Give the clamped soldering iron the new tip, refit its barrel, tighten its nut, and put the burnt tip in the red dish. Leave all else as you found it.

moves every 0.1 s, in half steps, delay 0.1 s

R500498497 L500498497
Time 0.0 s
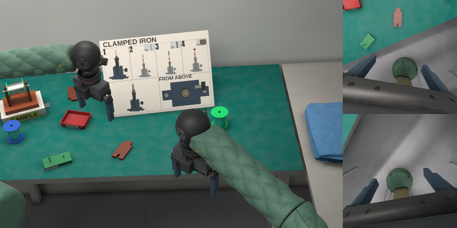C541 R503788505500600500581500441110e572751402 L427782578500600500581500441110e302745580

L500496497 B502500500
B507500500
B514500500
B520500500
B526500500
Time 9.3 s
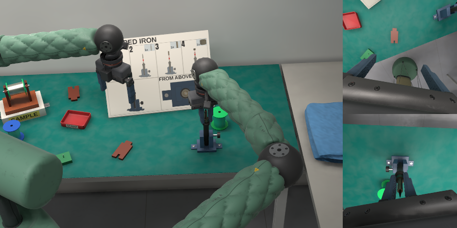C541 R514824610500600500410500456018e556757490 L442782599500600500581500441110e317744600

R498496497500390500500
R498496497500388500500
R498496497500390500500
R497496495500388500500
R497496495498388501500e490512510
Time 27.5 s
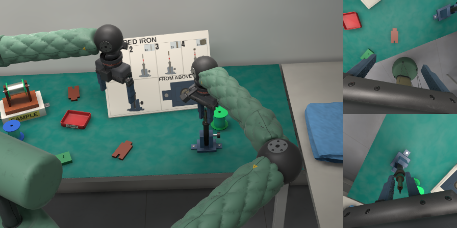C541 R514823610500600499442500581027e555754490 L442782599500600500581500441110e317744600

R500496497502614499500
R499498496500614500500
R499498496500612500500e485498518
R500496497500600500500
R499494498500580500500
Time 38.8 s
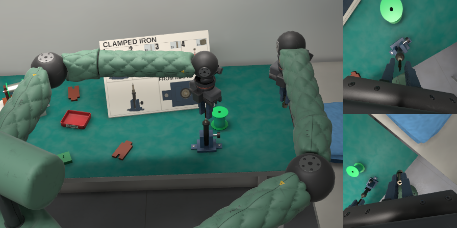C541 R579795598500600500576500435009e569748471 L514818610500600500565500424024e386757604

hold
hold
L499496498500500500476
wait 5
L498482497
L498466497
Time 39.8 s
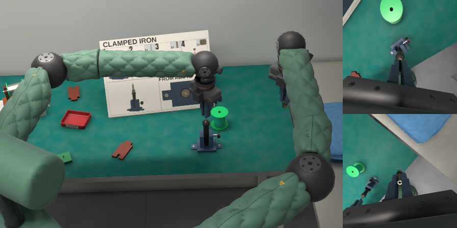C541 R579795598500600500576500435009e569748471 L514818610500600500565500424006e386757604

L497450500
L493442497500498500500
L470430496500494500500
L438432495500490500500
L398458494500486500500
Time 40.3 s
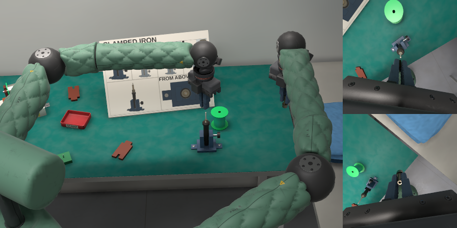C541 R579795598500600500576500435009e569748471 L510804610500600501567501426006e380750605

L371488491498482501500
L358506490497480500500e379510512
L360508489497478500500
L357508488498478501500
L359508487498478501500
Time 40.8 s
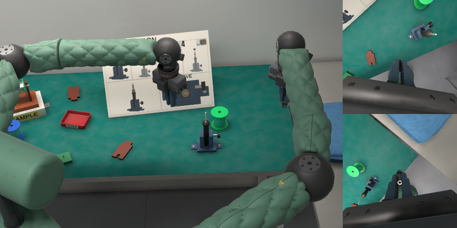C541 R578795599500600500576500435009e569748471 L478802608501600500579500438006e347751606

L360506489498480501500
L362506487498480501500
L360508489500478503500e378514473
L362508487500478503500e381512466
L359506487498478501500e377512457
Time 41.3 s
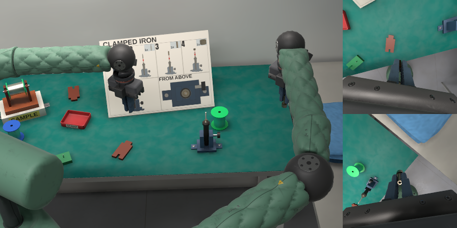C541 R578795599500600500576500435009e569748471 L442805605500600500589500454006e311754599

L362506487498480501500
L360514489498478501500
L364526488500478500500
L370544489500478500500
L380560489501478502500
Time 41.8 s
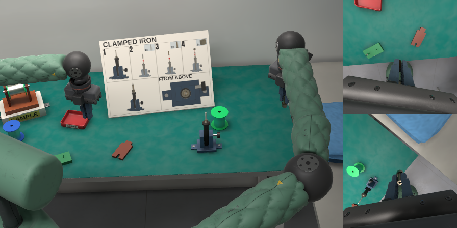C541 R578795599500600500576500435009e568748471 L406809602501600500596499472006e278760582

L398570491500480503500
L420570490498482501500
L444556493500486500500
L465538495500492500500
L483518497501496502500
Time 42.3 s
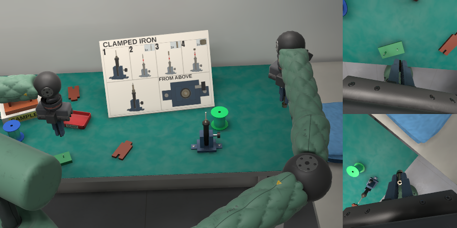C541 R579795599500600500576500435009e568749471 L385826600500600500599500487006e262765569

hold
hold
hold
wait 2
L504496495
hold
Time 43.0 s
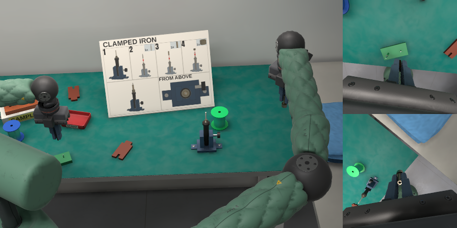C541 R578795599500600500576500435009e568749472 L383828600500600500599500488006e261765568

hold
hold
L500512497
L500530497
L502550499
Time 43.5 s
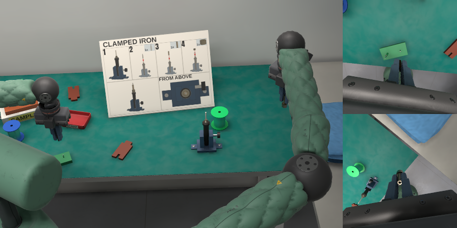C541 R578795599500600500576500435009e568749471 L384831600499600500599500488006e262766569

L502556499e513504515
L500554497e513502515
L500542497
L500532497
L500520497
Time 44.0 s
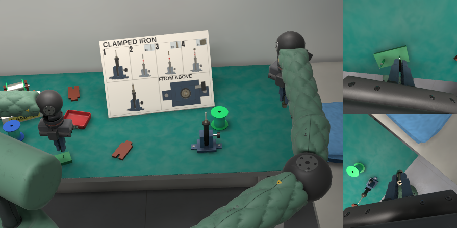C541 R578795599500600500576500435009e568748471 L384844600499600500599500488006e263767570

hold
hold
hold
L500500497
L499504498
L499506496
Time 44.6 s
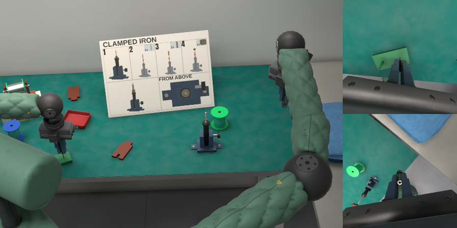C541 R578795599500600500576500435009e568748471 L384846600500600500599500488006e263767570

hold
L498500494
L498498497
L499498498
L500498500500500500500
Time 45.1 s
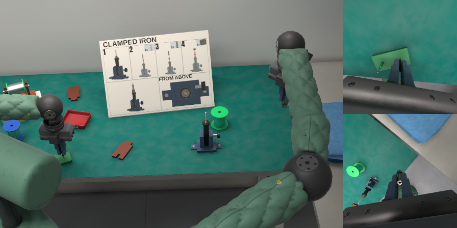C541 R579795599500600500576500435009e568748471 L384847600500600500599500488006e263767570

L501498502
L501498502
hold
L503498498
L502498496
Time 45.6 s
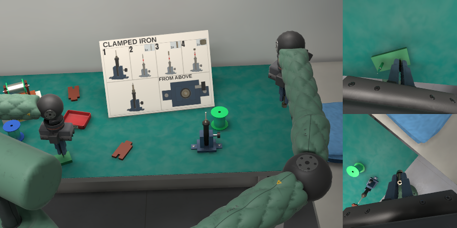C541 R578795599500600500576500435009e568748472 L384847601500600500599500488006e263768570

L501496494
L500496493
L500496493
L498498494
L499500498
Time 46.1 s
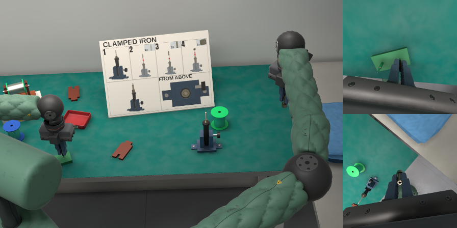C541 R578795599500600500576500435009e568748471 L384847600500600500599500488006e263768570

L500502500
L500504500
L499506498
L499506498
L500504497
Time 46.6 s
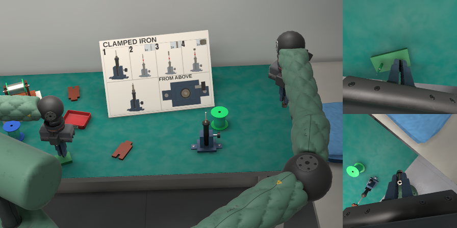C541 R578795599500600500576500435009e568748471 L384849600500600500599500488006e263768570

L500504497
L500504497
hold
hold
L500496497
hold
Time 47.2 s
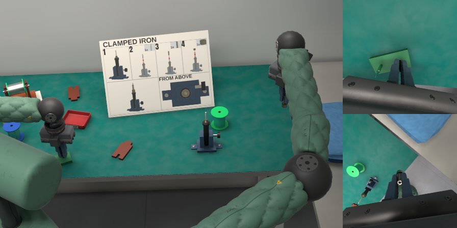C541 R578795599500600500576500435009e568748472 L384850600500600500599500488006e264768571

hold
hold
L500496497500500500518
hold
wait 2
L499492498
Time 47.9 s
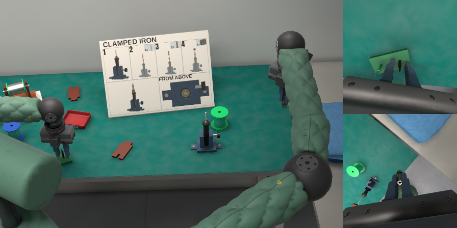C541 R578795599500600500576500435009e568748471 L384850600500600500599500488024e264768571

L499478498
L498460497
L494436495
L478430489
L449454480
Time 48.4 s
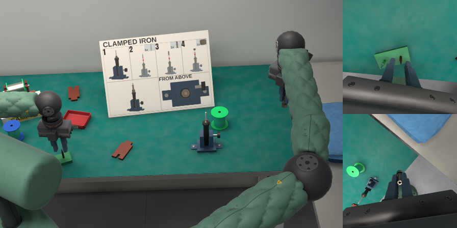C541 R578795599500600500576500435009e568748471 L382839600500600500599500488024e260767568

L436492474
L449526480
L478546489
L495548496
L502538499
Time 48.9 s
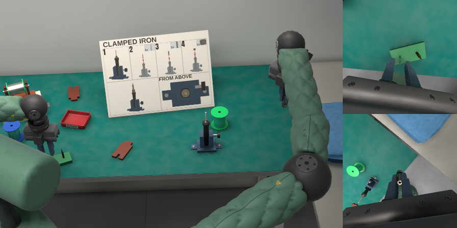C541 R579795598500600500576500435009e568748472 L372846596500600500599500488024e253767560

L500528497
L499518496
L499508496
hold
hold
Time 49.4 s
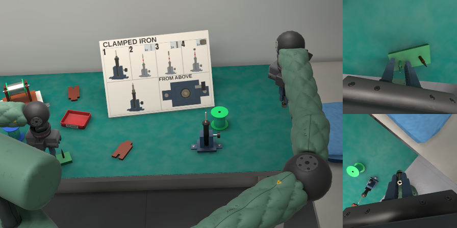C541 R578795599500600500576500435009e568748472 L372850596500600500599500488024e254768560

hold
hold
L499496498500500500476
hold
hold
hold
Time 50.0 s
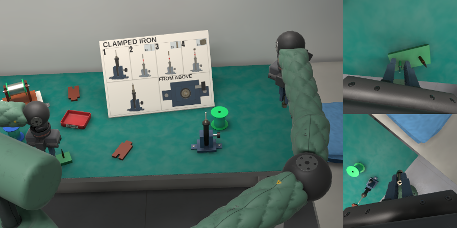C541 R578795599500600500576500435009e568748472 L372850596500600500599500488006e254768560

hold
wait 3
L500484497
L500468497
L500452497
L503440498
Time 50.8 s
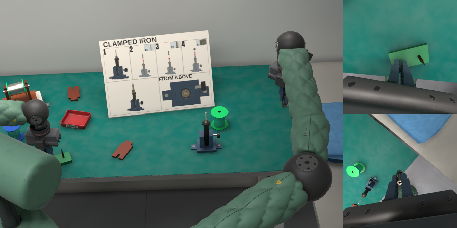C541 R578795599500600500576500435009e568748472 L372847596500600500599500488006e253767560

L516416498500504500500
L533400501500508500500
L556392502500514500500
Re489510520 L577394505500516500500e567482570
L595410506500518500500e589478584
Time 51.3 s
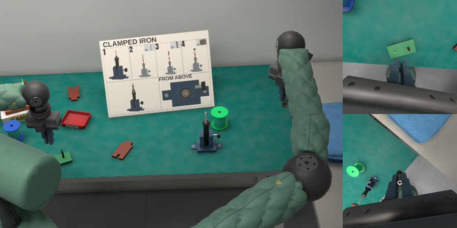C541 R579795598500600500576500435009e568749472 L380824597500600500598500481006e260765567

L611424508500520500500e607476593
L619452506500520500500e619476592
L626470509500518500500
L632480510502518499500
L633484509502518499500
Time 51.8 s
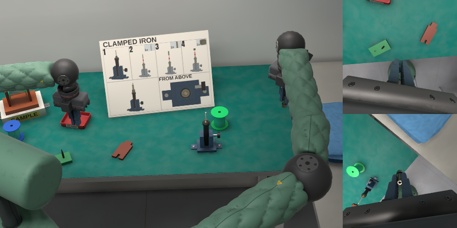C541 R578795599500600500576500435009e568749472 L410810600500600499594500465006e288759589

L631484508502518499500
L633484509500520500500e645486560
L633484509500520500500e646486551
L633482509502518499500e645490542
L633482509502518499500e645492535
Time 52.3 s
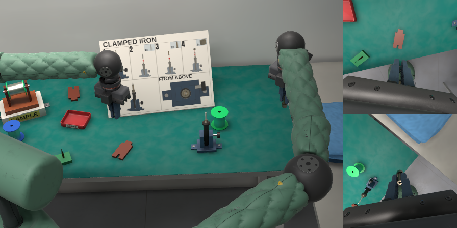C541 R579795599500600500576500435009e569749471 L444807604499600499587500450006e321754602

L632484510502518499500e642496527
L632484510502518499500e639496520
L632486510500518497500e643496512
L632484510502518499500
L632482510502518499500
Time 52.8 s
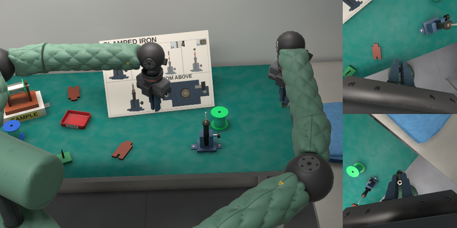C541 R579795599500600500576500435009e569749471 L478804607500600499578500437006e355751607

L631484508502518499500
L626486509502518499500
L609494509502516499500
L586506508500512497500
L548526505500506497500
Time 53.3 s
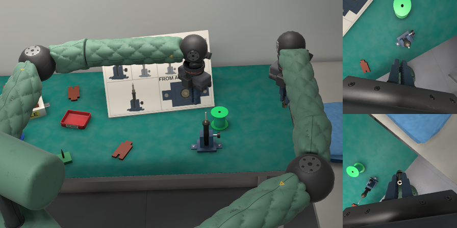C541 R579795598500600500576500435009e569749471 L510802610499600500567500426006e385751604

L515540504
L498538501
L496526501
L497510500
hold
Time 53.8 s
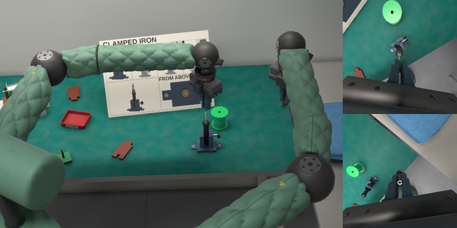C541 R579795598500600500576500435009e569748471 L514810610500600500566500425006e387755604

hold
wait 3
L496498498
L494498499
hold
hold
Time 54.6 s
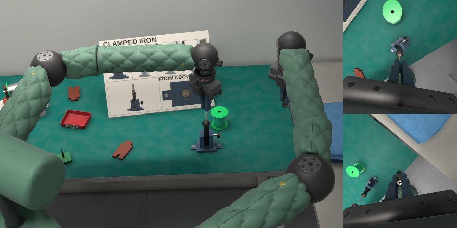C541 R579795598500600500576500435009e569749471 L514810611500600500566500425006e386755604

hold
L499498498
L499504498
L499506498
L498504497
L496500498
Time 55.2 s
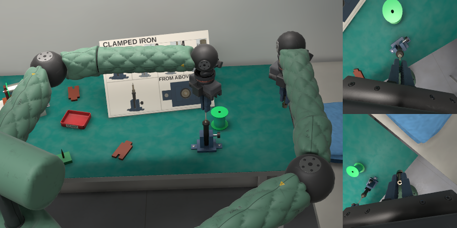C541 R579795598500600500576500435009e569749471 L514811610500600500566500425006e386756604

hold
L497498500
L500498500
hold
L502498499
L500498497
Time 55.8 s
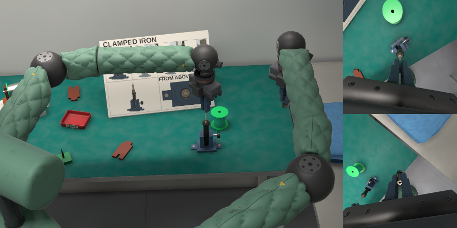C541 R579795598500600500576500435009e569749471 L514812611500600500566500425006e387756604

L499498496
L497498495
hold
L496498498
L497500500
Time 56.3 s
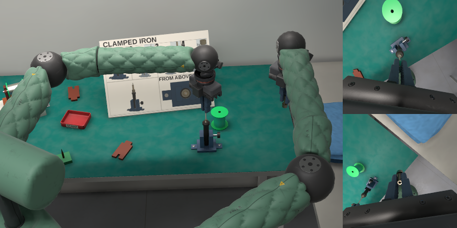C541 R579795598500600500576500435009e569749471 L514812610500600500566500425006e386756604

L497504500
L499506498
L499506498
L497506500
L497508500e515510497
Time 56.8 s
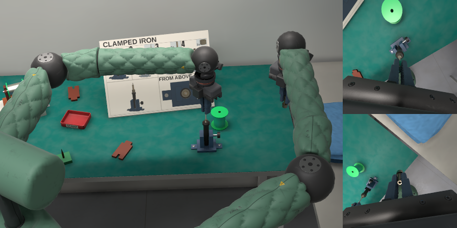C541 R579795598500600500576500435009e569749471 L514814610500600500566500425006e386757604

L499508498e519508496
L499506498
L498506497
L499506498
L499508498
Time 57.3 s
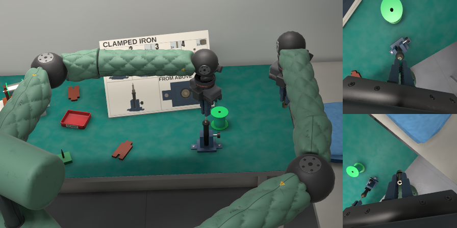C541 R579795598500600500576500435009e569748471 L514817610500600500566500425006e386758604

L497506500
hold
hold
L498498497500500500518
hold
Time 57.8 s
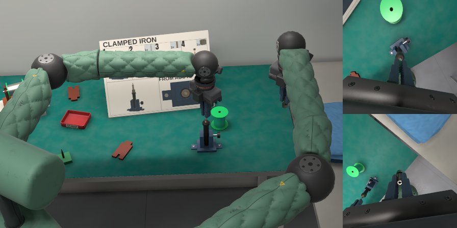C541 R579795598500600500576500435009e569748471 L514818610500600500566500425012e386758604

hold
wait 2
L499482498
L497464500
R486496500500498500500 L494434499
R466494504500492500500 L489416498
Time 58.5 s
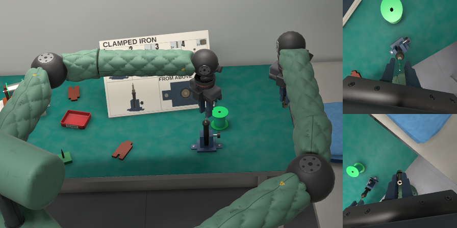C541 R579795598500600500576500435009e569748471 L514813611500600500566500425024e386755604

R438494509500486500500 L455424495500494500500
R414494514500480500500 L409456493500486500500
R392494520500474500500 L375484493500482500500
R378494525500470500500e469502549 L365498492500480500500e386506512
R371496525500468500500 L361504490500480500500
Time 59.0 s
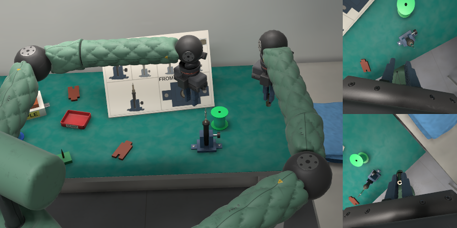C541 R559794602500600500586500449009e566748476 L495801609500600500572500431024e364751607

R374494523500470500500 L365506490498480501503
R371494522500468500500 L364508488498480501500
R376494521500470500500 L369508487498480501500
R385498520501472502500 L369506487498480501500e386512485
R399502517500474503500 L369506487498480501500
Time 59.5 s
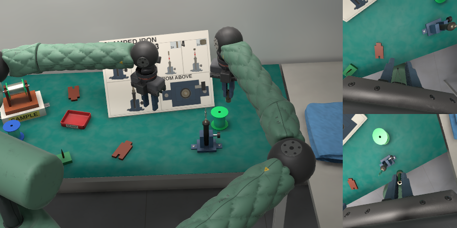C541 R526794608501600500596499474009e558747486 L461803607501600500584499445027e330753604

R431520510500480503500 L369506487500480503500
R463542504 L367506488500480503500
R489550498 L372506488498480501500
R498544497500500500500 L369508487500480500500e379516450
R500530497 L369514487500480500500e382518444
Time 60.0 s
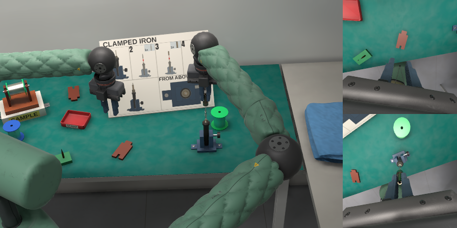C541 R514802611500600500599500485009e555752490 L427806604501600500592500461027e297757594

R499526496 L370524489500478500503e387518437
R500518497 L375542490498478501500
L383556490500478503500
L400566490500480503500
L418570492500482500500
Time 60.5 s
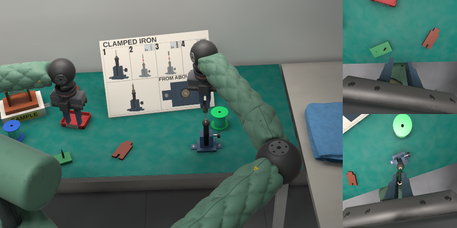C541 R514807611500600500599500485009e555754490 L395816602500600500598500479030e269763575

L447556494500488500500
L464542494500492500500
L482522495501496502500
hold
L499498498500498500500
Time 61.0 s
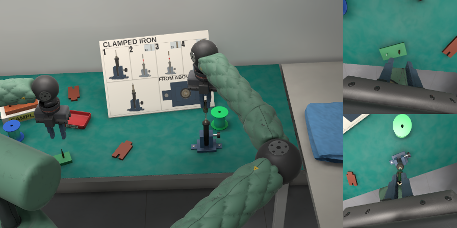C541 R514808611500600500599500485009e555754490 L384828601500600500599500487030e262766569

R499496496
L500496497500500500500
hold
L502494496
R503496493 L505494497
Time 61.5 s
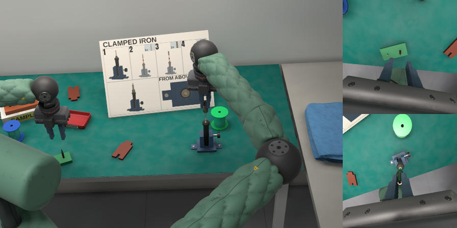C541 R514807611500600500599500485009e555754490 L384828601500600500599500488030e261766569

L505496497
hold
R500496497
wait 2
R500498497
R500502497
